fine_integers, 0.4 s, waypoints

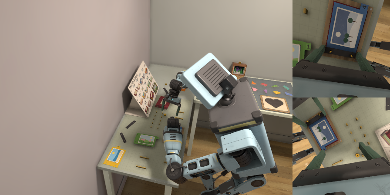R 407 -266 113, 14 31 -94, 92 -40 0, 107. L 376 -83 27, -4 -29 -96, -99 14 0, 99. Base. Camera 418 1006 1222, 10 -78 -61, -99 -13 0
40741,-26572,11268,-24433,-15993,-4308,10691,37589,-8257,2712,19130,-21938,2848,9854,0,0,0

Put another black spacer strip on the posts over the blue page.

40741,-26571,11269,-24433,-15993,-4308,10691,37581,-8267,2249,19126,-21940,2847,9596,0,0,0
